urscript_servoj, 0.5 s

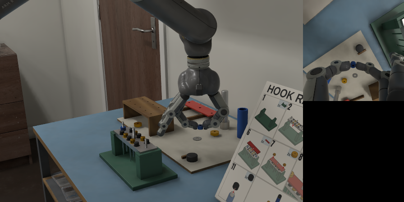R joints 44 55 34 80 -52 64 -158, 663 -247 96, 1 0 -100, -77 64 -1, 12, tips 0 -20 157, 30 107 170, 0 15 160, -30 111 168. Torso joints 773. Base. Camera -24 -1138 540, 49 82 -31, 85 -53 -5
servoj([0.7604, 0.9672, 0.5972, 1.3971, -0.9078, 1.1158, -2.7662])
rq_move(235)
set_thumb([0.000, -0.020, 0.157])
set_index([0.030, 0.107, 0.170])
set_middle([0.000, 0.015, 0.160])
set_ring([-0.030, 0.111, 0.168])
set_torso([0.773])
set_base([0.000, 0.000, 0.0000])

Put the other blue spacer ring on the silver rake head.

servoj([0.9820, 0.7195, 0.6943, 1.7497, -0.8531, 1.0357, -2.9369])
rq_move(255)
set_thumb([0.000, -0.018, 0.156])
set_index([0.030, 0.106, 0.171])
set_middle([0.000, 0.012, 0.159])
set_ring([-0.030, 0.107, 0.170])
set_base([0.000, 0.000, 0.0001])
